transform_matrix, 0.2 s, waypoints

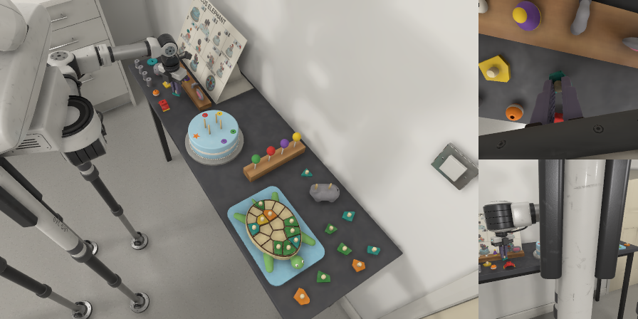R 471 475 821, 1 0 -100, 74 -67 1, 11. Base. Camera 567 -597 1828, 9 56 -83, 99 -16 0
matrix: 0.675 0.738 0.006 0.471 0.738 -0.675 -0.004 0.475 0.001 0.007 -1.000 0.821; gripper: 0.011
base: 0.000 0.000 0.000

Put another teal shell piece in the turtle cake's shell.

matrix: 0.713 0.702 0.006 0.484 0.702 -0.713 -0.005 0.443 0.001 0.007 -1.000 0.861; gripper: 0.000
